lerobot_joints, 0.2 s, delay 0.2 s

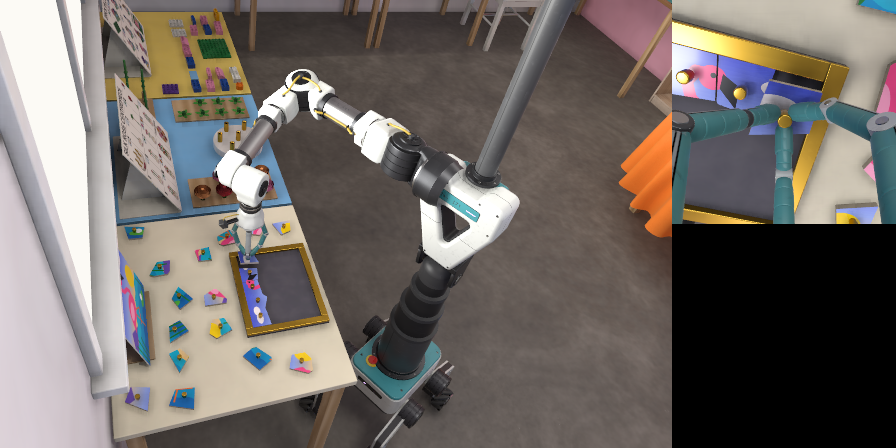R joints 100 96 -112 113 -97 76 -27, 345 -451 61, 0 1 -100, -71 -71 0, 7, tips 0 -10 199, 9 5 199, -9 5 199. Torso joints 330. Base. Camera 1061 311 1328, -58 -39 -72, -67 72 16
{"j1.pos": 99.9, "j2.pos": 95.5, "j3.pos": -112.5, "j4.pos": 112.9, "j5.pos": -96.8, "j6.pos": 76.0, "j7.pos": -26.7, "grip.pos": 4, "thumb_x.pos": 0.0, "thumb_y.pos": -9.8, "thumb_z.pos": 198.8, "index_x.pos": 9.2, "index_y.pos": 5.4, "index_z.pos": 199.4, "middle_x.pos": -8.5, "middle_y.pos": 5.0, "middle_z.pos": 199.3, "t1.pos": 330.0, "forward.pos": 0.0, "left.pos": 0.0, "turn_left.pos": 0.0}

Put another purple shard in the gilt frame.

{"j1.pos": 98.5, "j2.pos": 95.1, "j3.pos": -113.6, "j4.pos": 112.0, "j5.pos": -98.0, "j6.pos": 73.6, "j7.pos": -26.7, "grip.pos": 0, "thumb_x.pos": 0.0, "thumb_y.pos": -3.2, "thumb_z.pos": 196.1, "index_x.pos": -2.7, "index_y.pos": 0.3, "index_z.pos": 195.4, "middle_x.pos": 2.3, "middle_y.pos": -1.2, "middle_z.pos": 194.4, "t1.pos": 330.1, "forward.pos": 0.0, "left.pos": 0.1, "turn_left.pos": 0.0}
